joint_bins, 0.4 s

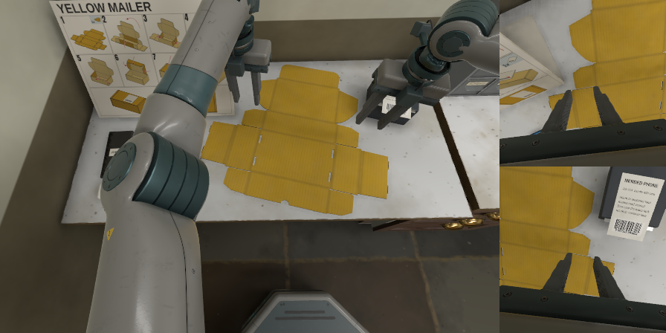R joints 80 20 -88 72 83 -80 66, 722 -93 108, 2 9 -100, -25 -96 -9, 45. L joints 71 15 -54 42 60 -95 5, 801 221 108, -2 -8 -100, -24 -97 8, 45. Torso joints 763. Base. Camera 383 211 636, 38 1 -92, -1 -100 -1

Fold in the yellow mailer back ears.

128 128 128 127 128 128 128 90 128 128 128 128 128 128 128 90 96 128 128 128
